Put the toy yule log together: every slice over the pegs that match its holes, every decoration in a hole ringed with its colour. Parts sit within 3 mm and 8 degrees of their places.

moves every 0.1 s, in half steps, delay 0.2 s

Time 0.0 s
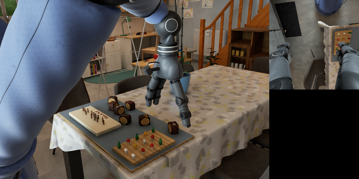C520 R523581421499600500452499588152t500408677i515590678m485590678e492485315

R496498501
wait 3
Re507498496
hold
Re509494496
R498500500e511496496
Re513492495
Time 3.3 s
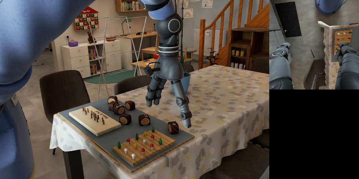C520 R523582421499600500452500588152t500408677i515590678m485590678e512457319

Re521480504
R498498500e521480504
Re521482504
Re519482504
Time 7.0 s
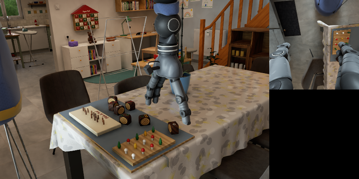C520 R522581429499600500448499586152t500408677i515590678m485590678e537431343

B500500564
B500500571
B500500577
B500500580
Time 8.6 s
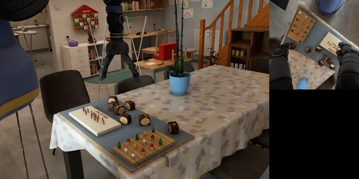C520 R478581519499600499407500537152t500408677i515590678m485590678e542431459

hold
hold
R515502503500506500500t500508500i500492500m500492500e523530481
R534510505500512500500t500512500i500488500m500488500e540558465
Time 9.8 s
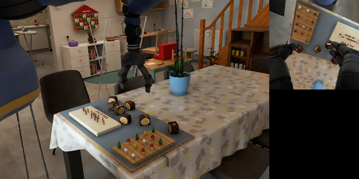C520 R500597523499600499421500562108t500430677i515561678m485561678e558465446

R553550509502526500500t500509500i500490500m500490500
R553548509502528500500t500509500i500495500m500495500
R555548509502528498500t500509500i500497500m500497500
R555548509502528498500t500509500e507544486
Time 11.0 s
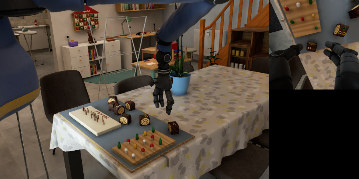C520 R536630530499600499468500595072t500452677i515546678m485546678e561488441

R540546506502518498500e495524515
R525538503502512500500
R510522500502506500500
hold
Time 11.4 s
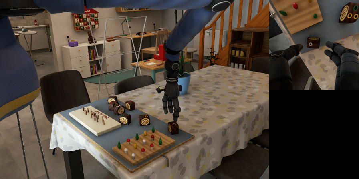C520 R545641531499600499480500598073t500452677i515547678m485547678e561493443

hold
hold
hold
hold
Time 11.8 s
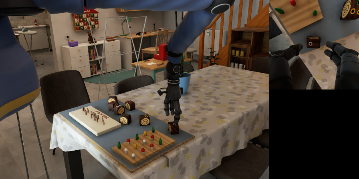C520 R545642531500600500481500598073t500452677i515547678m485547678e561493443

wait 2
R494494499
hold
R496494501
hold
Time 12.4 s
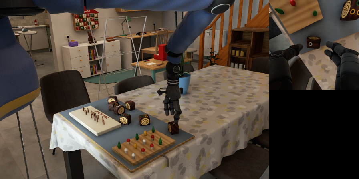C520 R545642531500600500481500598073t500452677i515547678m485547678e561493443

hold
R501516496
R502538491
R502558491
R500562498
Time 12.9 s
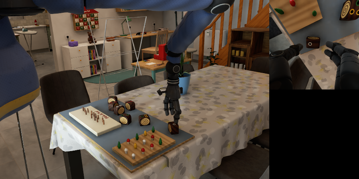C520 R545644531500600500481500598073t500452677i515547678m485547678e560495444

R498552500e489530527
R498532498
R498512498
hold
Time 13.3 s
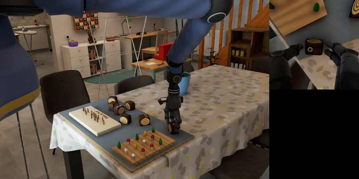C520 R546656531500600500481500598073t500452677i515547678m485547678e559501448

hold
Rt500504500i500496500m500496500
Rt500505500i500495500m500495500
Rt500505500i500495500m500495500
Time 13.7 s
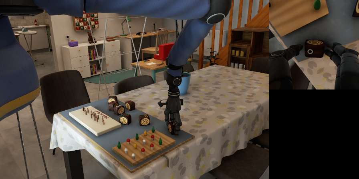C520 R546657530500600500481500598073t500452677i515547678m485547678e559501447

Rt500505500i500495500m500495500
Rt500505500i500495500m500495500
Rt500505500i500495500m500495500
Rt500505500i500495500m500495500
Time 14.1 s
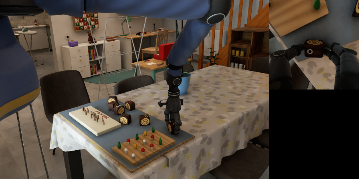C520 R546657530500600500481500598060t500458677i515541678m485541678e559501447

Rt500503499i500498500m500498500
Rt500507498i500496499m500496499
Rt500510498i500493499m500493499
hold
Rt500510498i500492498m500492498
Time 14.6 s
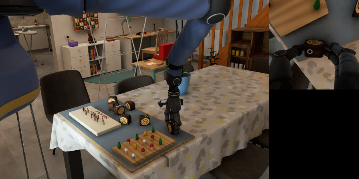C520 R546657530500600500481500598056t500461676i515539678m485539678e559501447

hold
R498492500
R496484501500498500500
R496460499500496500500
R488436501500490498500
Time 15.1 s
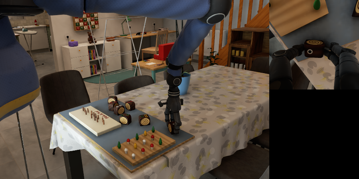C520 R546656531500600500481500598055t500461676i515539678m485539678e559501447

R458418515500476498500
R423414531498460500500e493454532
R393434543498450500500e482464561
R378456550498444500500e472476582
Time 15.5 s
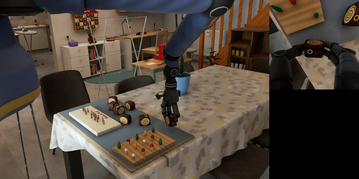C520 R538642534500600501465499594055t500461676i515539678m485539678e559493447

R368476552498440500500e465490593
R370482554498438500500e459492595
R370492550498436500500e452498600
R368492552500434500500e446494601
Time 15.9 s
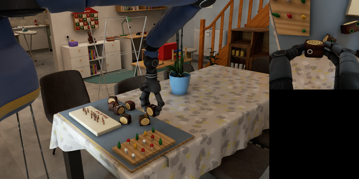C520 R512636544500600500429500571055t500461676i515539678m485539678e553489465

R368494552500434500500e440496601
R368492552500432500500e436496602
R370488552500434500500e431490598
R370490552500434500500
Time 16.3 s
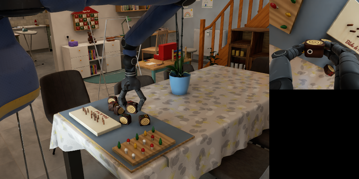C520 R485635555500600500404501529055t500461676i515539678m485539678e540487486

R368494552500436502500
R368492552500436502500e413494590
R372492552502440500500e408490587
R370490552502442500500e401492584
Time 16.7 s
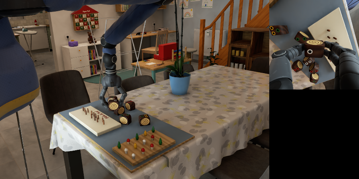C520 R458634566500600499402500483055t500461676i515539678m485539678e522485506

R372492550500448500500e398496579
R381498548500454500500e398502571
R409510534500464500500
R439510523502476502500
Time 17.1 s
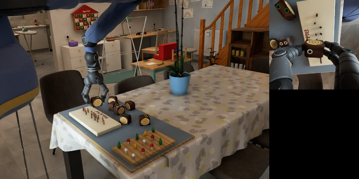C520 R433634577500600500415500447055t500461676i515539678m485539678e501483522

R475510507
R490502502
R500498500500500500500
hold
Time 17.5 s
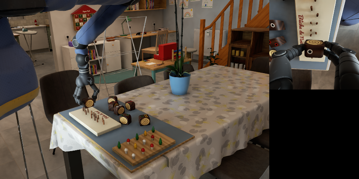C520 R425636580500600500421500438055t500461676i515539678m485539678e494485526

hold
R496496499
hold
hold
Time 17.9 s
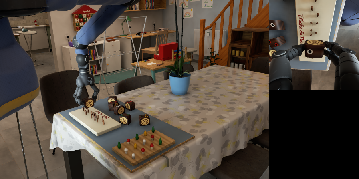C520 R425636580500600500422500438055t500461676i515539678m485539678e494485526

hold
hold
R501510506
R504522509
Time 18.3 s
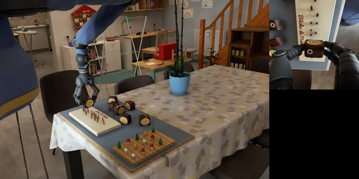C520 R425636580500600500422500438055t500461676i515539678m485539678e494485526

R503530505
R500528500
R500524498
R498518498500500500500
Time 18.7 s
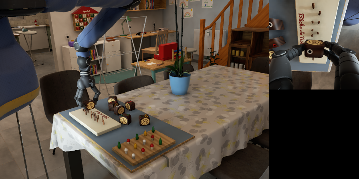C520 R426642581500600500422499438055t500461676i515539678m485539678e493489527

R498516498
R496514499
R498520498e489518506
R498528500
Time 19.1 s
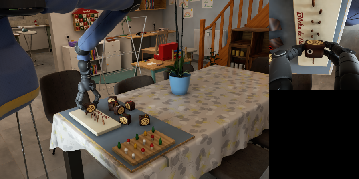C520 R426646581500600499422499438055t500461676i515539678m485539678e492493527

R498528500
R498520498e503536495
R500510498
hold
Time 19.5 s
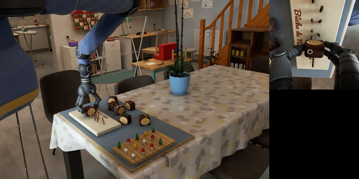C520 R426651581500600499422499438055t500461676i515539678m485539678e491497527

hold
Rt500507499i500494500m500494500
R498496500t500502500i500498500m500498500
R498494498t500499500i500501500m500501500
R498490498t500498500i500502500m500502500
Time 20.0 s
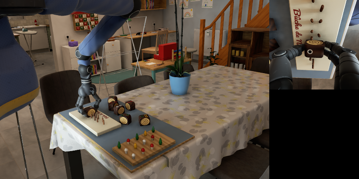C520 R426652581499600499422499438056t500461676i515540678m485540678e492498527

R498468498t500497500i500503500m500503500
R498442498t500496500i500504500m500504500
R505408497500504500500t500493500i500506500m500506500
R521388492500510500500t500494500
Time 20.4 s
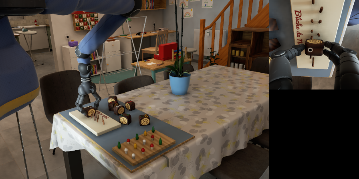C520 R426646581500600500422500438063t500457677i515542678m485542678e494494526

R554396483500514500500e554428466
R589426469498516498500e571442450
R614462461498518500500t500499500e585466437
R622496458498520500500
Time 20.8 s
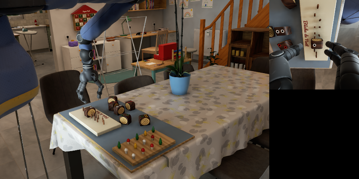C520 R437626578500600501416500445073t500452677i515547678m485547678e506479519

R627508463498522500500
R624526459498522498500
R624530459500520498500e569518432
R620528460500520500500
